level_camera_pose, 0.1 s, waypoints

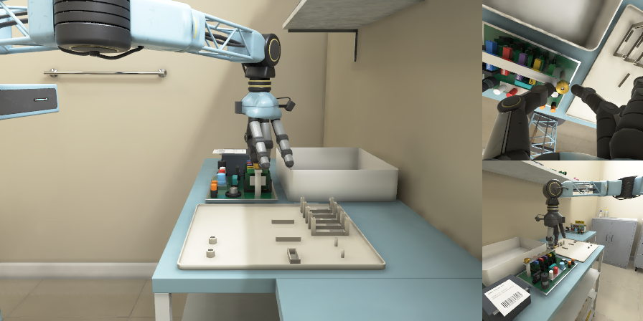R 46 205 1042, 0 100 1, 32 1 -95, 31, tips 0 -28 175, 30 124 157, 0 26 178, -30 122 159. Camera 321, 0 20 98, 100 0 0
R512551510500600501532501405031t500500500i500500500m500500500r500500500

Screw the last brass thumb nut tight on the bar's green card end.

R512552510500600501530501405022t500504500m500494500r500502498
